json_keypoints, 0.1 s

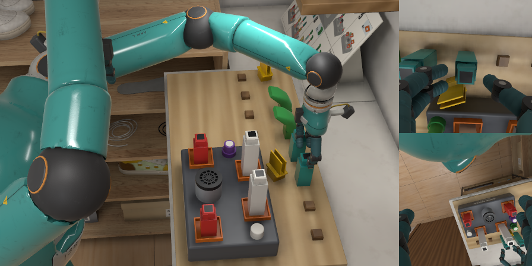R 216 44 400, 0 0 -100, 0 100 0, 126, tips 0 -75 146, 12 74 147, -12 74 147. L 613 257 114, 1 1 -100, 21 -98 0, 43, tips 0 31 145, 12 -30 147, -12 -30 147. Base. Camera 495 -622 1030, -10 70 -71, 99 14 0
{"right": {"points": [215.9, 43.7, 520.4, 216.2, -29.2, 400.3, 216.0, 116.9, 400.6], "thumb": [0.0, -74.9, 145.6], "index": [11.5, 73.6, 146.7], "middle": [-11.5, 73.6, 146.7]}, "left": {"points": [612.6, 256.6, 233.7, 620.0, 226.4, 113.5, 606.4, 288.3, 113.8], "thumb": [0.0, 30.8, 145.4], "index": [11.5, -29.7, 146.8], "middle": [-11.5, -29.6, 146.7]}, "base": [0.0, 0.0, 0.000]}

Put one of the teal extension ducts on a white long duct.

{"right": {"points": [216.2, 43.5, 520.5, 216.5, -29.4, 400.4, 216.3, 116.7, 400.7]}, "left": {"points": [612.4, 256.7, 215.7, 619.9, 226.4, 95.5, 606.5, 288.4, 95.8], "thumb": [0.0, 30.9, 145.4], "index": [11.5, -29.8, 146.7], "middle": [-11.5, -29.7, 146.6]}, "base": [0.1, 0.0, 0.000]}
